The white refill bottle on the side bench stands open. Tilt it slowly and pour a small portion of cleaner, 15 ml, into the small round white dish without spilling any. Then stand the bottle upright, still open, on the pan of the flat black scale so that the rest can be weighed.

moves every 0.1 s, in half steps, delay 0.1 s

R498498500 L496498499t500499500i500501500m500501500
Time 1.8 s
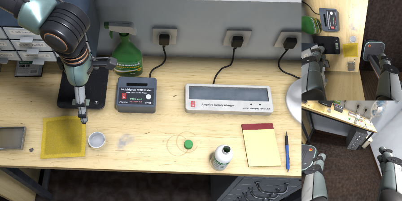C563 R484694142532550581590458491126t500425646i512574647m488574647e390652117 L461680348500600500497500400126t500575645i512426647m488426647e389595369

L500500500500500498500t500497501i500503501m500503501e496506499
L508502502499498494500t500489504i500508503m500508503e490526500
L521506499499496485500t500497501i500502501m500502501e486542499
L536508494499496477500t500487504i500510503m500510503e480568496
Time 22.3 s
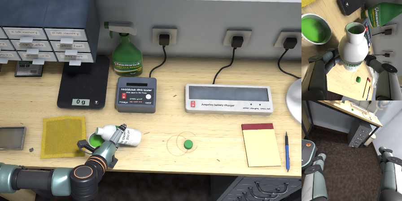C563 R484726141532550581590458491126t500425646i512574647m488574647e390685117 L474748345528556578545421541047t500534645i512471646m488469646e378707302

L496492501500500508500
L494488501500500516500
L492482500501500525500
L487478501499500533500
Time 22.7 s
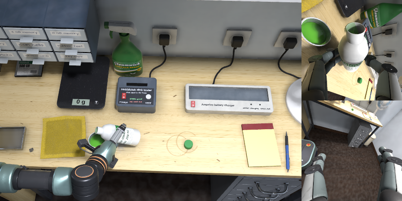C563 R484726141532550581590458491126t500425646i512574647m488574647e390685117 L473747345525558578550424541047t500534645i512471646m488469646e379707302

L485476503497498538500
L479470510499498541500
L474464517499498541500
L467458527497498540500
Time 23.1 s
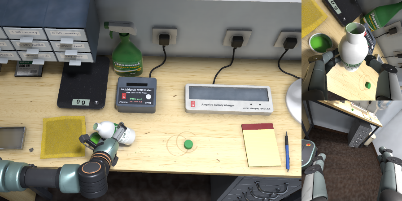C563 R484726141532550581590458491126t500425646i512574647m488574647e390685117 L470743346509562578567439542047t500534645i512471646m488469646e385706303

L463454537497496540500
L461458545497496538500
L463466553497496538500
L461488573499496541500
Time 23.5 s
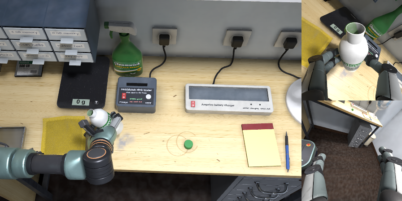C563 R484726142532550581590458491126t500425646i512574647m488574647e390685117 L463735353490564577581461544047t500534645i512471646m488469646e390704311

L462514588499496539500
L464530596498494536500
L469532591499496533500
L473526576500498527500
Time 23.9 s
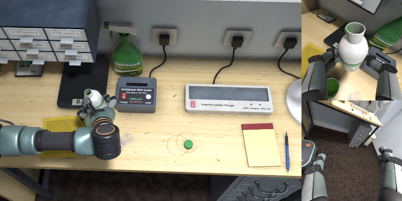C563 R484726142532550581590458491126t500425646i512574647m488574647e390685117 L455736369470559575587485546047t500534645i512471646m488469646e393699323

L479518555499498520500
L487510532499498512500
L494504517501500506500
L496502507
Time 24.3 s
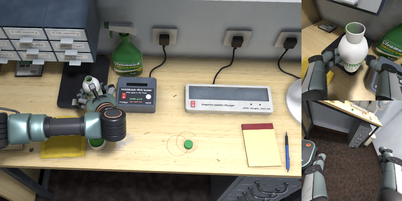C563 R484726142532550581590458491126t500425646i512574647m488574647e390685117 L451740382460553574588499548047t500534645i512471646m488469646e397696328

hold
hold
hold
hold
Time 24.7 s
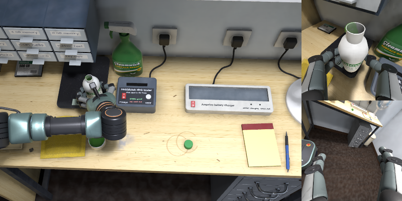C563 R484726142532550581590458491126t500425646i512574647m488574647e390685117 L451741383460553575588500548047t500534645i512471646m488469646e397696328

hold
L498496498
hold
hold
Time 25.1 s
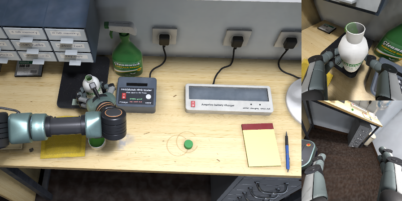C563 R484726142532550581590458491126t500425646i512574647m488574647e390685117 L451741383460553575588499548047t500534645i512471646m488469646e397696328

hold
L495500505
L493502513
L490506524
